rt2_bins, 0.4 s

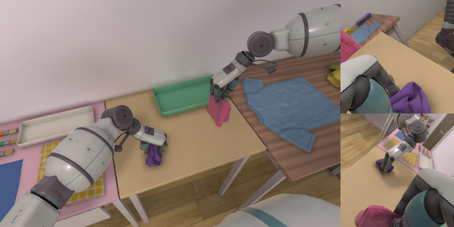R 618 -75 175, 2 1 -100, 4 100 1, 0, tips 22 45 154, 25 66 155, 9 56 78. L 547 237 24, 0 0 -100, 23 97 0, 15, tips 21 -32 154, 30 -69 155, 5 -65 156. Base. Camera 156 299 751, 60 -20 -77, -33 -95 -1

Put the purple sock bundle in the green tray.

0 193 166 128 128 116 127 255 128 128 128 128 128 128 128 128 128 128 128 128 128 128 128 254 128 128 128 128 128 128 128 128 128 128 128 128
